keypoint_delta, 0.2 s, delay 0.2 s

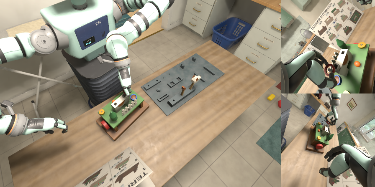R -311 510 172, 0 100 0, 98 0 20, 29, tips 12 18 104, 20 60 105, 5 60 105. L -68 519 348, 2 100 0, -35 0 94, 16, tips 14 -19 91, 14 -57 92, 5 -38 53. Base. Camera 699, -1 84 54, 100 1 0

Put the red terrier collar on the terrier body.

R500500500501500500501500500t500500500i500500500m500500500 L488514490507500481497499509t500496498i501506498m500500500 B500500500
